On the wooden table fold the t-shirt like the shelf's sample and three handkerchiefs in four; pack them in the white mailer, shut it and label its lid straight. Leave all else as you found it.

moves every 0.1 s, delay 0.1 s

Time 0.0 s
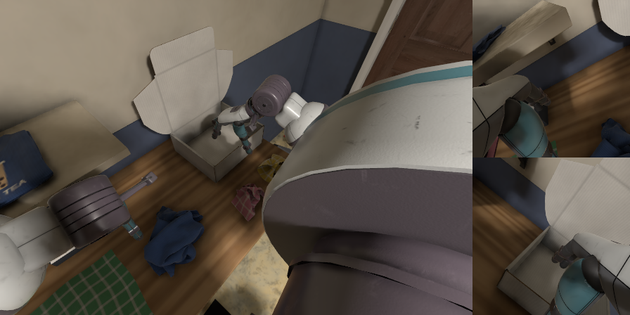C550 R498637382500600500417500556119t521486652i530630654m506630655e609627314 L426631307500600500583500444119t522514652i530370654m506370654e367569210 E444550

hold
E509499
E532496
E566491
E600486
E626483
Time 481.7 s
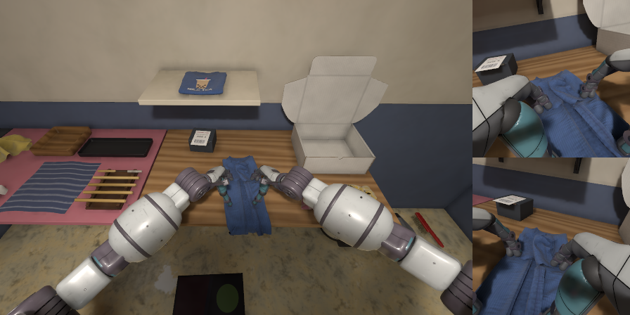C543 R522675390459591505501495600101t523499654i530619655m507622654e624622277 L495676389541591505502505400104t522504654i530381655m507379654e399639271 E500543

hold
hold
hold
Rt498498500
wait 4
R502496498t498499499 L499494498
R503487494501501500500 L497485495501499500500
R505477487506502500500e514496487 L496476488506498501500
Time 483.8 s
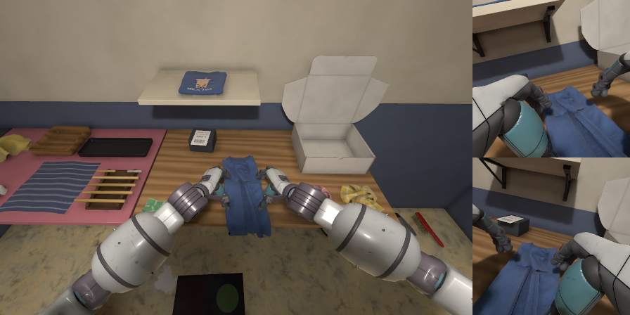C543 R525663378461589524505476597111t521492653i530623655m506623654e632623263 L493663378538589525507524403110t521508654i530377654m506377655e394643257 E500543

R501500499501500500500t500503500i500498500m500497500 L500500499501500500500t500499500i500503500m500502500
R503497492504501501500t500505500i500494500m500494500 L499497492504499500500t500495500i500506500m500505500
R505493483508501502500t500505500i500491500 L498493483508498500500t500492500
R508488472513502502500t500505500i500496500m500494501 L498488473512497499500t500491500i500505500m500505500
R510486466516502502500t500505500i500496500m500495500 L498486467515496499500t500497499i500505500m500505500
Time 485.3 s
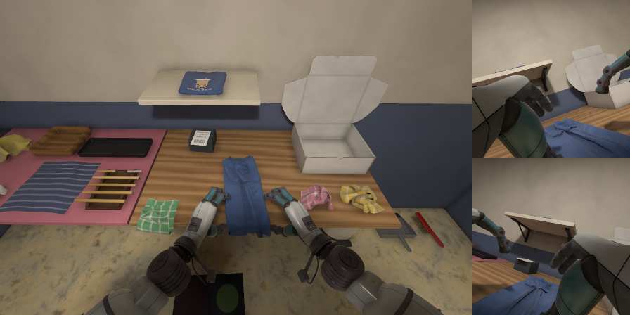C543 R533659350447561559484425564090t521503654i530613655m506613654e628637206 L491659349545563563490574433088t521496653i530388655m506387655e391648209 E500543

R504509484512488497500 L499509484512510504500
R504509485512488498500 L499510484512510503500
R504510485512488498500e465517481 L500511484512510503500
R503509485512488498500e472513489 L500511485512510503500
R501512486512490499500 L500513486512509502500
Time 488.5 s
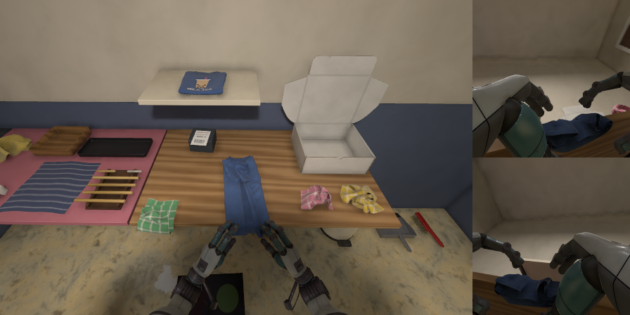C543 R529687348435505576497400503090t521503654i530613655m506613654e578661211 L501687348564505577497600496090t521497653i530387655m506387655e432662214 E500543

R497500518e509499518 L507499518
R499500509e508498510 L504499510
Re504499502
hold
hold
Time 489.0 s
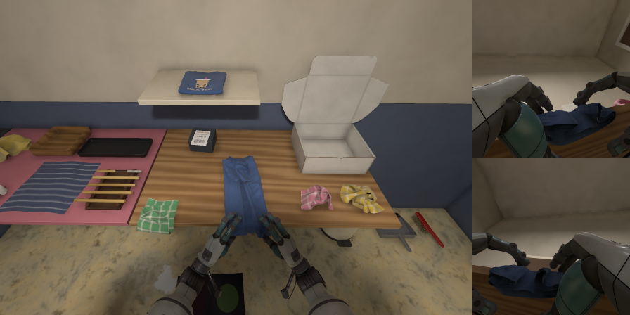C543 R528687353435505576496400504090t521503654i530613655m506613654e580660217 L503687354564505577497600496090t521497653i530387655m506387655e433662219 E500543

R500496500500501500500i500499500m500498500 L499496500t500498500i500502500m500502500
R501492500t500503500i500496500m500495500 L499492500t500494500i500505500m500505500
R500490499t500507500i500492500m500491500 L499490500t500491500i500508500m500508500
R500490499t500510500i500490500m500489500 L500490499t500489500i500510500m500510500
R500491498t500510500i500490500m500495500 L500492498t500499500i500501500m500501500
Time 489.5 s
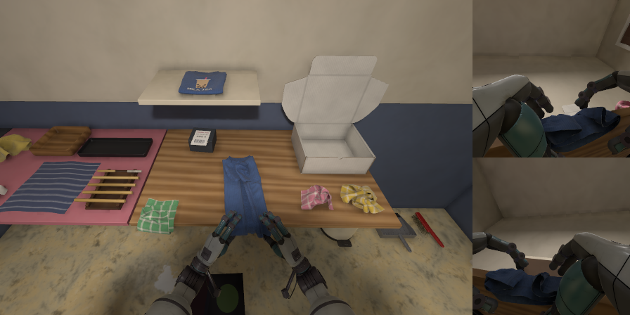C543 R528683353436505576496400504077t521508654i530606655m506605654e581660214 L502683354564505577497600496074t522489653i530395655m506394655e432662217 E500543

R501493497t500508500i500496500m500495500 L500493497t500495500i500503500m500502500
R501495493t500502500i500496500m500497500 L500495493t500499500i500502500m500502500
R501496489t500502500 L499496489t500496500i500505500m500505500
R501496487t500499500i500499500m500499500 L499496487t500501500i499500500m500501500
R500494488t500505500i500496500m500498500 L499494487t500494500i500503500m500502500
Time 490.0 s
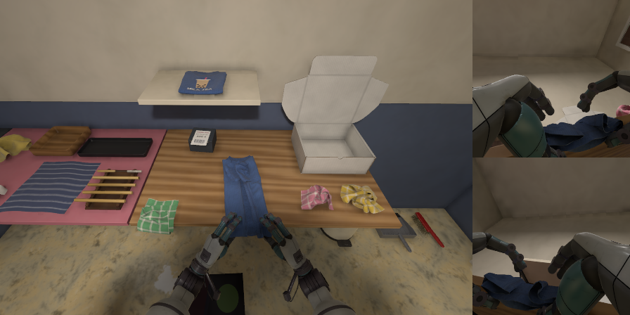C543 R528680349436505576496400504064t521515654i530599655m506600654e583659209 L502680349564505577497600496067t522486653i530399655m506398655e430662212 E500543

R501494490t500501500i500500499m500499500 L499493489t500499500i500501500m500502500e492497490
R501493491t500503500i500497500m500498500 L499493492m500501500e488497493
R501492493t500500499i500502500m500501500 L499492494t500494499i500505499m500504499e488497496
R500494494 L500494494t500499500i500501500m500501500e490498496
Rt500499500 L500495497e493498499
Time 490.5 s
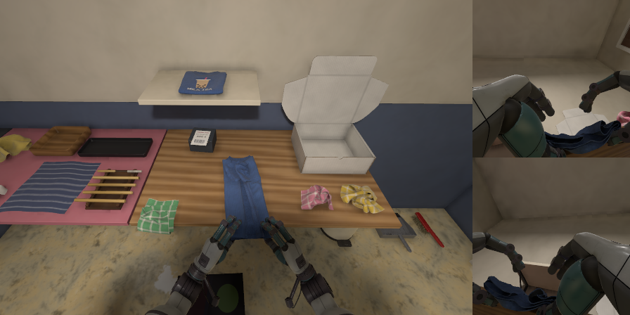C543 R529677345436505576496400504061t521517653i530598655m506599655e584658204 L502677345564505577497600496058t522481653i530403654m506401654e425660208 E500543

R500499499 Lt500503500e497500500
hold
Lt500501500
hold
hold
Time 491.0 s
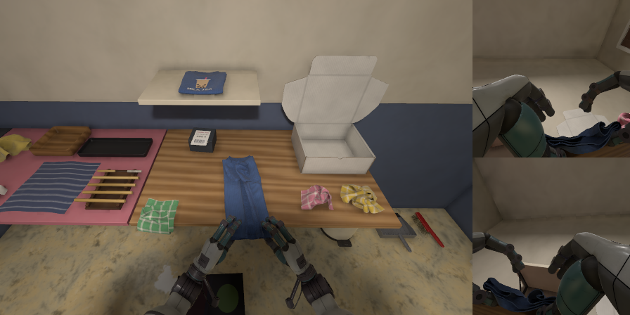C543 R529676344436505576496400504063t521516654i530599655m506599655e585658204 L502676345564505577497600496062t521483653i530401655m506401655e424660208 E500543

hold
R500501500t500503500i500497500m500497500 L500501500t500497500i500503500m500503500
Rt500505500i500495500m500495500 L499502499t500495500i500505500m500505500
R500502499t500505500i500495500m500495500 L499502499t500495500i500505500m500505500
R500502499t500505500i500495500m500495500 L499502500t500496500i500505500m500505500
R500502500t500504500i500495500m500495500 L499502500t500496500i500505500m500505500
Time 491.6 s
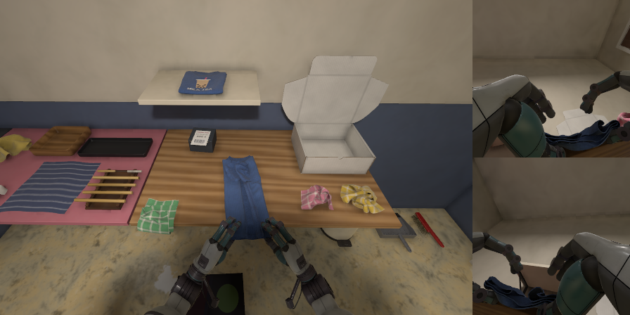C543 R529677344436505576496400504053t521521654i530594655m506594654e584658204 L501677345564505577497600496052t522479653i530406655m506406655e424660208 E500543

R501502500t500504500i500495500m500495500 L500502500i500505500m500505500
R501502500t500504500i500495500m500495500 L500502500t500496500i500505500m500505500
R501503499t500505500i500495500m500495500 L500502500t500496500i500505500m500505500
R500502500t500505500i500495500m500495500 L499503499t500496500i500505500m500505500
R500502500t500505500i500495500m500495500 Lt500496500i500505500m500505500
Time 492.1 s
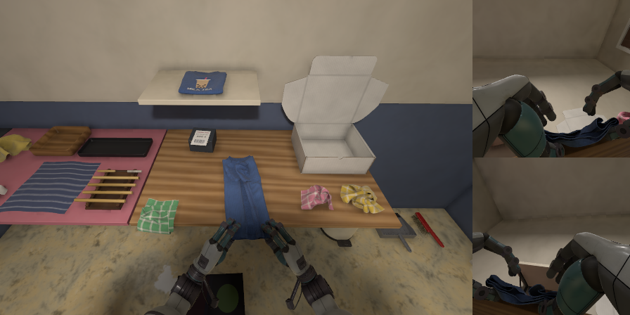C543 R529678344436505576496400504038t522527654i530586655m506586654e584658204 L501678344564505577497600496039t522473653i530414655m506414655e425660209 E500543

R500502500t500505500i500495500m500495500 L499502500t500496500i500505500m500505500
R500503500t500505500i500495500m500495500 L500502500t500496500i500506500m500505500
R500503500t500506500i500495500m500495500 L500503500t499496500i500506500m500505500
R501502500t500506500i500495500m500495500 L500502499t499496500i500506500m500505500
R501502499t500506500i500495500m500495500 L499502499t500495500i500506500m500505500
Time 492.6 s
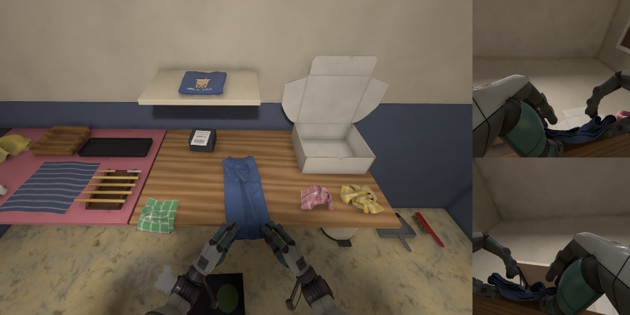C543 R529680344436505576496400504023t522535654i530579655m506579655e584659204 L501680344564505577497600496026t521468653i530422655m506421655e425660209 E500543

Rt500506500i500494500m500495500 L499502499t500495500i500506500m500505500
R500502500t499506500i500494500m500495500 L499503500t500495500i500506500m500505500
R500502500t499506500i500494500m500495500 Lt500495500i500506500m500506500
R500503500t500506500i500494500m500495500 L500502500t500495500i500506500m500506500
Rt500506500i500494500m500495500 L500502500t500495500i500506500m500506500
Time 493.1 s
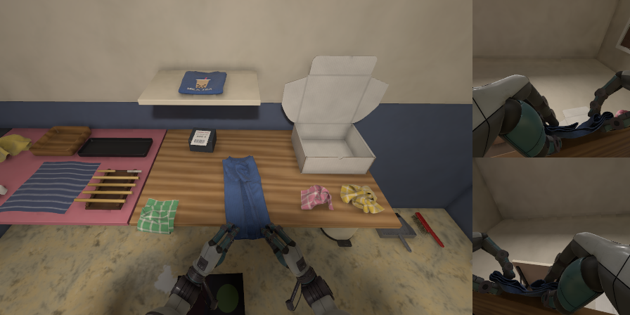C543 R529681344436505576496400504007t521544654i530570655m506571655e584659205 L500681344564505577497600496010t522461653i530431655m506430655e425660209 E500543

R501502499t500506500i500494500m500495500 L500503499t500495500i500507500m500506500
R501502499t500506500i500493500m500495500 Lt500495500i500507499m500506500
R501503499t500508499i500492499m500494500 L499502499t500494500m500506500
R500502500t500505498m500494499 L499502500t500493499m500505499
Rt500508498m500498499 Li500505498m500503498
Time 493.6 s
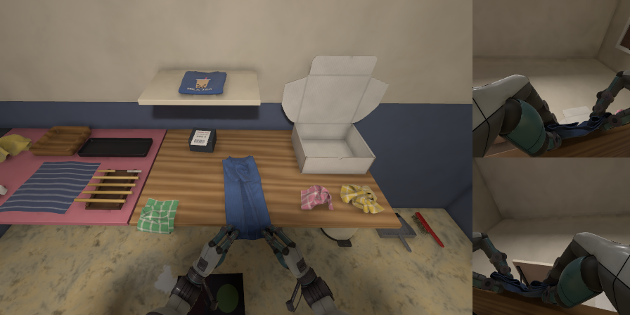C543 R530682344436505576496400504000t521545655i530566656m506566656e584659205 L500682344564505577497600496002t522458654i530436655m506436656e425660209 E500543

Rt501513496i500490497m500497497 Lt500487496i499509497m500505497
Rt501519495i499488496m500496497 Lt501482494i499512495m500507496
Rt502522493i499485495m500494497 Lt501481494i499513495
hold
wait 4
R500494500497500501500 L500494500498500500500
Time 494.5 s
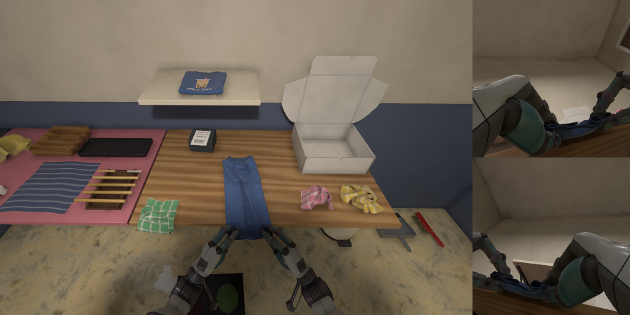C543 R530682344436505576496400504000t521546655i530565656m505565655e584659205 L500682344564505577497600496000t522457654i530437655m505436655e425660209 E500543

R500487500495499501500 L500487500495500500500
R500479500492499500500 L500478499492500500500
R501474499490500500500 L500473498490500500500
R501470498488500500500 L500470498489500500500
R501470499488500500500 L500470498488500500500
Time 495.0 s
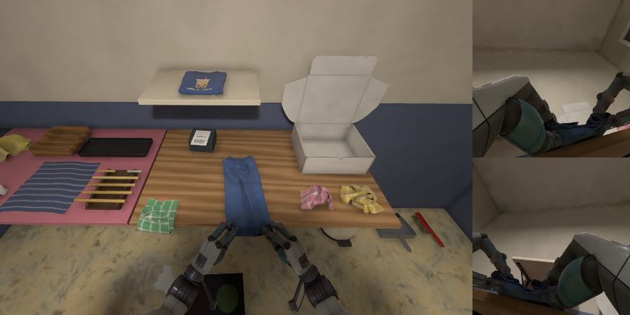C543 R530673344435515575497401517000t521546655i530565656m505565655e592655197 L500673344564515575496599483000t522457654i530437655m505436655e419658202 E500543

R501471500489500500500 L500471499488499500500
R500473499489501500500 L500473499489499500500
R501474498489501500500 L500475498489499500500
R500475498489501500500 L500475498489499499500
R500476498488501500500 L500475498489499500500
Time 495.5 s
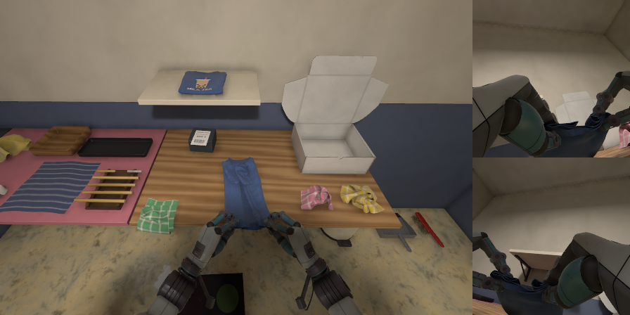C543 R530659343435531570497407537000t521546655i530565656m505564655e604649192 L501659343564531571496593462000t522457654i530437655m505437655e411655197 E500543

R500477499488501500500 L500476498489499500500
R501477499489500500500 L499476498488499500500
R501477498489500500500 L500478499489499500500
R501481498491501500500 L500481499491499500500
R500487499494501499500 L500487499494500500500
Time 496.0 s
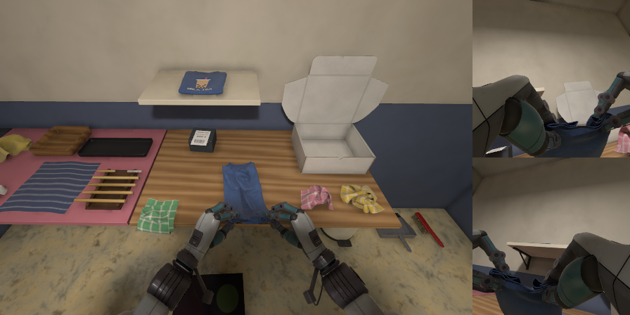C543 R530648342436545562497417556000t521546655i530565656m505564654e618641194 L500648342563545564497583444000t522457654i530437655m505437655e404653197 E500543

R499493499497500500500 L500492499497500500500
hold
R500500500500500500500
hold
hold
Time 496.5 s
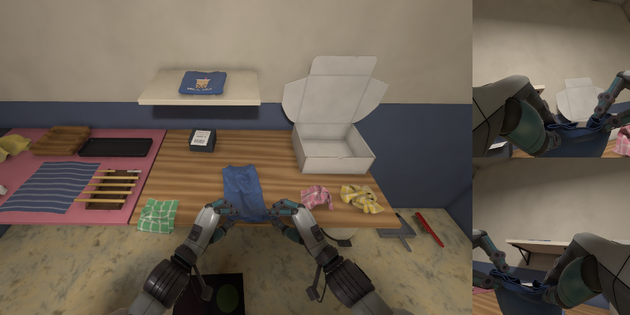C543 R530645341436548561497420560000t521546655i530565656m505564654e621640195 L500645341562548562497581441000t522457654i530437655m505437655e403652198 E500543

hold
B499500500
B491500500
B476500500
L500499497500500500500 B460500499
B450500499
Rt502521493 B448500499
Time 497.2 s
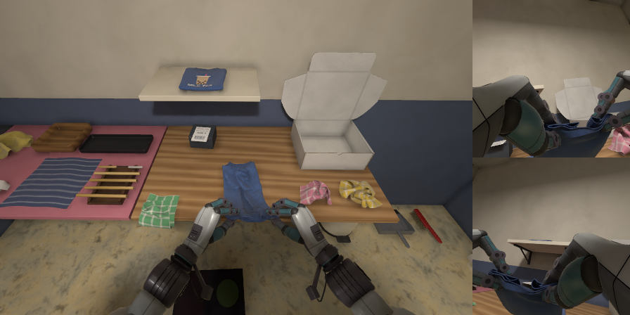C543 R530646341436548560497420560000t521546655i530565656m505564654e621640190 L500646341563548561497580440000t522457654i530437655m505437655e403652193 E500543

B454500499
B469500499
B487500500
hold
hold
